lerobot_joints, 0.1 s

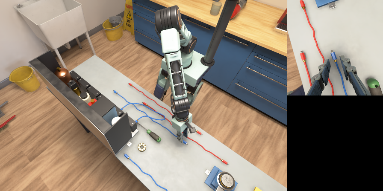R joints -2 39 35 118 -23 22 -35, 396 291 66, 2 26 -97, 100 -7 0, 32. Torso joints 430. Base. Camera 791 365 976, -42 -39 -82, -66 75 -2
{"j1.pos": -2.5, "j2.pos": 38.5, "j3.pos": 34.7, "j4.pos": 118.4, "j5.pos": -23.2, "j6.pos": 21.5, "j7.pos": -35.3, "grip.pos": 23, "t1.pos": 430.2, "forward.pos": 0.0, "left.pos": 0.0, "turn_left.pos": 0.0}

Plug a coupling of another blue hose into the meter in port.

{"j1.pos": -3.4, "j2.pos": 40.3, "j3.pos": 35.1, "j4.pos": 116.8, "j5.pos": -24.4, "j6.pos": 22.3, "j7.pos": -37.1, "grip.pos": 23, "t1.pos": 430.2, "forward.pos": 0.0, "left.pos": 0.0, "turn_left.pos": 0.0}
